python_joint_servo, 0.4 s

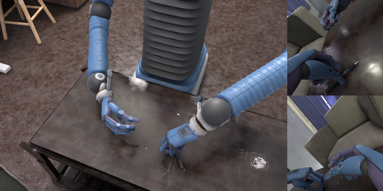R joints 28 15 -32 82 95 -21 13, 786 60 96, 8 99 -12, 100 -8 0, 19, tips 15 25 144, 24 59 143, 7 59 142, -9 31 70. L joints 53 42 -63 85 71 -46 -22, 782 223 16, 0 0 -100, -60 80 0, 18, tips 15 -25 144, 24 -58 142, 7 -58 142, -9 -32 71. Torso joints 226. Camera 1203 262 807, -59 -23 -77, -37 93 0
right.servo_j([0.492, 0.256, -0.565, 1.428, 1.650, -0.361, 0.220])
right.gripper.move(0.019)
right.move_thumb(0.015, 0.025, 0.144)
right.move_index(0.024, 0.059, 0.143)
right.move_middle(0.007, 0.059, 0.142)
right.move_ring(-0.009, 0.031, 0.070)
left.servo_j([0.933, 0.736, -1.103, 1.487, 1.243, -0.797, -0.384])
left.gripper.move(0.018)
left.move_thumb(0.015, -0.025, 0.144)
left.move_index(0.024, -0.058, 0.142)
left.move_middle(0.007, -0.058, 0.142)
left.move_ring(-0.009, -0.032, 0.071)
torso.move(0.226)

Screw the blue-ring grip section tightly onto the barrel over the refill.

right.servo_j([0.493, 0.256, -0.565, 1.429, 1.649, -0.361, 0.221])
right.move_thumb(0.015, 0.024, 0.144)
right.move_middle(0.007, 0.058, 0.142)
left.servo_j([0.941, 0.737, -1.118, 1.481, 1.250, -0.786, -0.386])
left.gripper.move(0.011)
left.move_thumb(0.015, -0.029, 0.144)
left.move_index(0.024, -0.053, 0.142)
left.move_middle(0.007, -0.054, 0.142)
left.move_ring(-0.009, -0.032, 0.070)
